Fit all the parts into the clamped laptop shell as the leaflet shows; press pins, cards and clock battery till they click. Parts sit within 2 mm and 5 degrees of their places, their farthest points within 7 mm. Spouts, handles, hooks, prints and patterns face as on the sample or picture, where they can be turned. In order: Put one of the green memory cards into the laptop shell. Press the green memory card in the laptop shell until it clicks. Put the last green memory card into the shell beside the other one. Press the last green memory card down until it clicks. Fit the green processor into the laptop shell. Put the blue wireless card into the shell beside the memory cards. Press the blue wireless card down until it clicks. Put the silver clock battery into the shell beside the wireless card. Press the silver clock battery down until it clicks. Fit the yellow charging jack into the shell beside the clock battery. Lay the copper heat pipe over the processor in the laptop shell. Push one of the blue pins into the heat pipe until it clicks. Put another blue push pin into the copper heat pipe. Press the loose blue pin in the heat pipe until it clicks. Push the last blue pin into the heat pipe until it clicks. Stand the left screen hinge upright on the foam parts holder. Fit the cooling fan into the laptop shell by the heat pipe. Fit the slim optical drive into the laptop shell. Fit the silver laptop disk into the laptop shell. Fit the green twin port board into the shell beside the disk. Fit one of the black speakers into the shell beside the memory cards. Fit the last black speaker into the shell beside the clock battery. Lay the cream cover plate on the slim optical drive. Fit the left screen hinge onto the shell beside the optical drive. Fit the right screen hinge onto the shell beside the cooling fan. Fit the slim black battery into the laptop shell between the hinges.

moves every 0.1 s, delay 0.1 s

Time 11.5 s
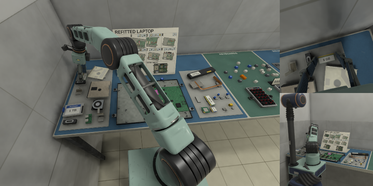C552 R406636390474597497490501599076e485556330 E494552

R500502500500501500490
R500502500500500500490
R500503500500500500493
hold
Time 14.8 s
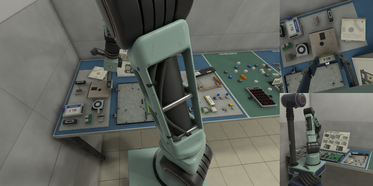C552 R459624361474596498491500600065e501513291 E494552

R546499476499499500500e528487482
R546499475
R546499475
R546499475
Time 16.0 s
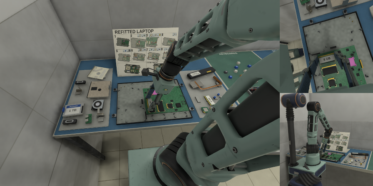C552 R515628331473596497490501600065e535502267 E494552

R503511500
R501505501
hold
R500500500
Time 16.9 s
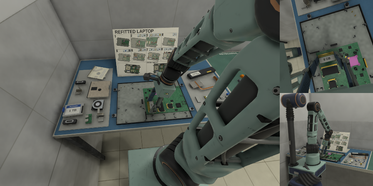C552 R516632331474596497491501600065e533502269 E494552

hold
R500500500
hold
hold
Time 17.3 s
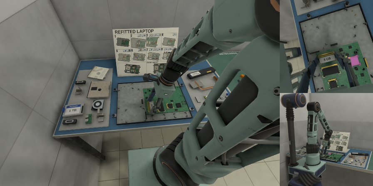C552 R516632330474597497491501600070e533502269 E494552

hold
R501497500500500498500
R501495500501500496500
R501497500501500492500
R502499500501500489500
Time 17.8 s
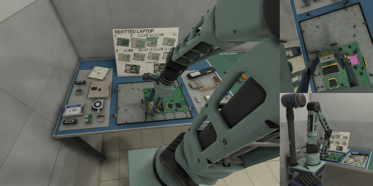C552 R517631330479598498492500600070e535502267 E494552

R502500500501500488500
R502500500501500488500
R501500501501500491500
R500500501501500494500
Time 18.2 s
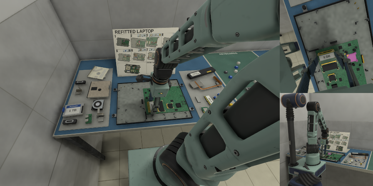C552 R517631330496600499491500600070e534502266 E494552

hold
R500500500
hold
R500500500500500500479
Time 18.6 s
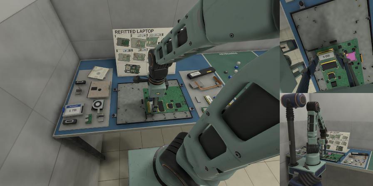C552 R517631330500600500492500600070e534502266 E494552

R500500500
hold
hold
hold
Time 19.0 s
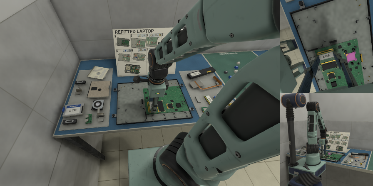C552 R517631330500600500492500600050e534502266 E494552

hold
R500502500
R500504500
R500507500
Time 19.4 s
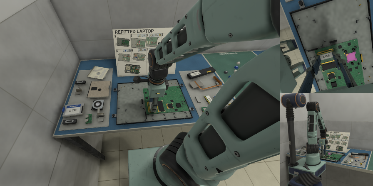C552 R517632330500600500491500600049e533502267 E494552

R500508500
R500511500
R500513499500500500497
R500514499500500500508
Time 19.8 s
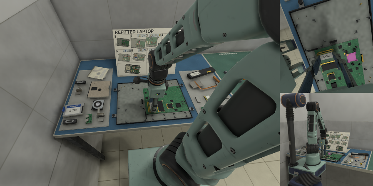C552 R517632331500600500491500600050e532502268 E494552

hold
hold
hold
hold
R500505500500500500510
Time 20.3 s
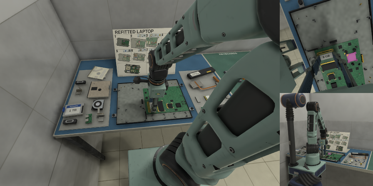C552 R517632331500600500491500600050e532502269 E494552

R502497500500501500503
R512487500500506500500
R523481502500512500494
R531486503500515500500
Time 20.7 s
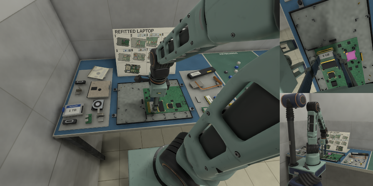C552 R520630330500600499495501600054e535502265 E494552

R534494503500517500500
R536499503500518499500
R537500504500519499500
R536500504500518499497
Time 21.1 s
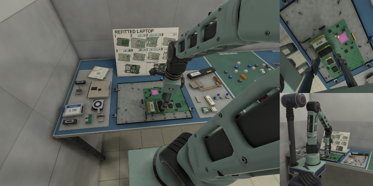C552 R536626332499600500524501597053e538502262 E494552

R537499504500518499500
R536499504500518499500
R536499504500518500500
R536500504500518500500
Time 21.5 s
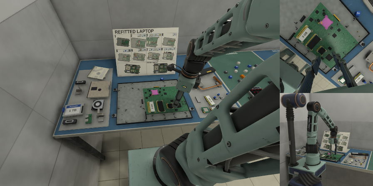C552 R551626334499600500547501588050e537502265 E494552

R536500503500518499497
R537500503500518499500
R537499504500518499500
R536499504500518499500e491504528
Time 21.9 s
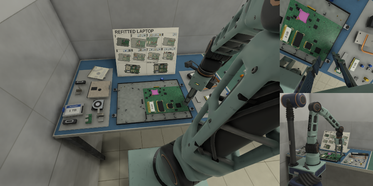C552 R569625336499600500572501570047e534503275 E494552

R535499503500518499500e492505530
R536499504500518499500e496507531
R537500503500518500497
R536501503500518500500
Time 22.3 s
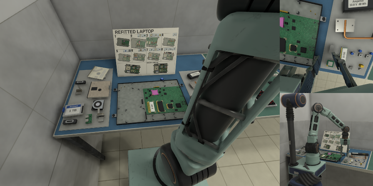C552 R583625337500600500586501550047e532505285 E494552

R533502503500517499497
R528505503500514499500
R520508502500510499500
R511510501500506499500
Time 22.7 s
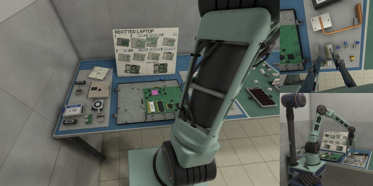C552 R598627339499600500597501525043e535511300 E494552

R504509500
R501506500
hold
hold
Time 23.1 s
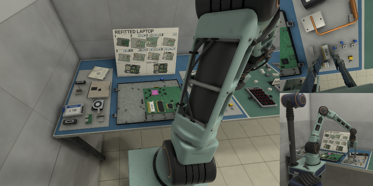C552 R600630339500600500598500522043e535512302 E494552

hold
R499504500
R498508500
R499509500
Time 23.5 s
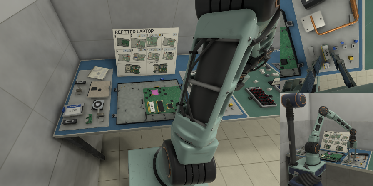C552 R600631339500600500598500522043e536512303 E494552

R500507500
R500504500
R500503500
hold
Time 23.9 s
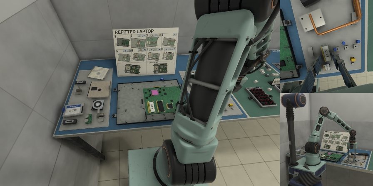C552 R600633339500600500598500522043e536513304 E494552

hold
R500500500500500500481
hold
hold
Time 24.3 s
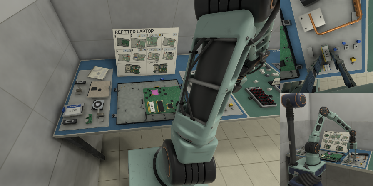C552 R600634339500600500598500522038e536513305 E494552

hold
hold
hold
R499499500500500500494
R497493500
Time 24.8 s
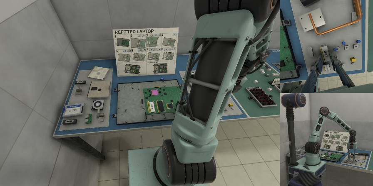C552 R600634339500600500598500522028e536513304 E494552

R493488499
R478487497500501500500
R463490494500502500500e482487470
R453494493500502500500
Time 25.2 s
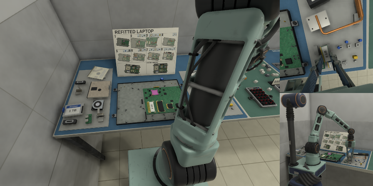C552 R593629338500600500598500521028e533510299 E494552

R451498493499502501500
R451499493499503501500
R450498493499503501500
R449498493500503501500
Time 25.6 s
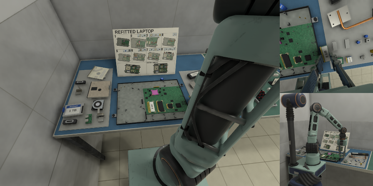C552 R572628335501600500599499517028e530504281 E494552

R450498493500503501500
R451498493500503501500
R451498493500503501500
R452498493500503501500
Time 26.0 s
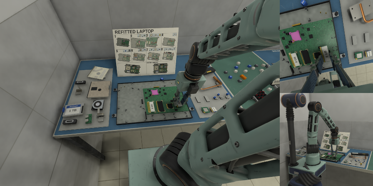C552 R549627332501600500599499513028e541503264 E494552

R455500493500503501500
R464504494
R474508497
R487510498499501501500
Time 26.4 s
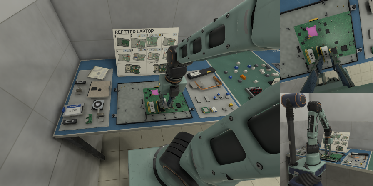C552 R532628329501600500599499510028e543503260 E494552

R496509500
R500506500
hold
hold
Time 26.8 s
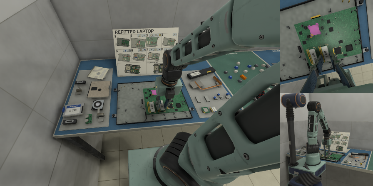C552 R530631329500600499600500510028e539502264 E494552

hold
R500501500
R500503500
R500504500
R500503501500500500510
